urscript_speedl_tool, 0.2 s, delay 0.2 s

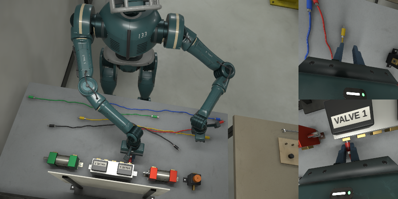R 35 1290 266, -6 94 -35, -99 -1 13, 13. L 417 1268 389, 34 94 -6, -15 0 -99, 27. Base. Camera 1343, 9 90 42, 99 -10 0

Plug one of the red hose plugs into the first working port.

speedl(in_tool([0.002, 0.001, 0.000, 0.00, 0.00, 0.00]), a=5) # right
rq_move(255) # right
speedl(in_tool([0.000, 0.000, 0.000, 0.00, 0.00, 0.00]), a=5) # left
rq_move(191) # left
set_base([0.000, 0.000, 0.00])
